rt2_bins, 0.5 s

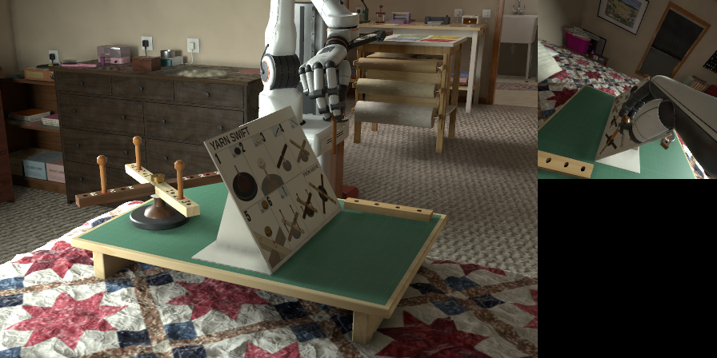R 525 364 1031, 31 21 -93, 95 -12 29, 12, tips 22 50 176, 34 81 178, 9 84 177, -14 60 80, -31 59 72. Base. Camera 1986 886 1348, -86 -41 -30, -43 90 0

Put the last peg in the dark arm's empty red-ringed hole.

0 150 81 203 133 123 87 255 128 128 128 128 128 128 128 128 128 127 129 127 128 128 128 128 128 128
